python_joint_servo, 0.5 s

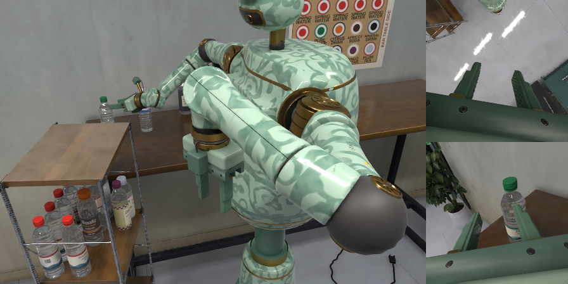R joints 11 88 -48 93 -10 -52 -39, 440 -678 1271, 77 -59 -25, -60 -80 1, 50. L joints 103 75 -76 140 -115 132 -132, 252 289 1429, -1 1 -100, -47 88 1, 50. Torso joints 643. Base. Camera 379 815 1839, -21 -86 -47, -97 25 -3
right.servo_j([0.198, 1.532, -0.835, 1.631, -0.167, -0.910, -0.678])
right.gripper.move(0.050)
left.servo_j([1.800, 1.300, -1.325, 2.439, -2.008, 2.306, -2.297])
left.gripper.move(0.050)
torso.move(0.643)
base.move(0.000, 0.000, 0.000)

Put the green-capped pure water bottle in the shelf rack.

right.servo_j([0.282, 1.501, -0.777, 1.464, -0.092, -0.748, -0.878])
